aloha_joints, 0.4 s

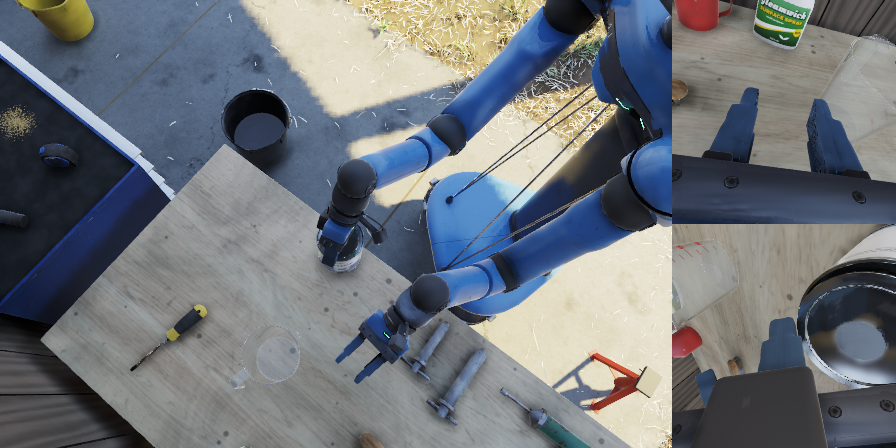R joints -32 53 73 14 -95 71, 646 206 134, 30 47 -83, -46 -69 -56, 0. L joints 16 20 119 -17 -76 -160, 628 437 143, 75 51 -41, 60 -79 12, 44. Torso joints 583. Camera 660 480 1222, -3 -31 -95, -99 12 0
[0.274, 0.352, 2.079, -0.302, -1.318, -2.792, 0.47, -0.566, 0.931, 1.279, 0.239, -1.657, 1.235, 0.00, 0.583]

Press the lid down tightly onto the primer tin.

[0.274, 0.352, 2.081, -0.303, -1.319, -2.791, 0.47, -0.555, 0.925, 1.363, 0.251, -1.714, 1.244, 0.00, 0.583]
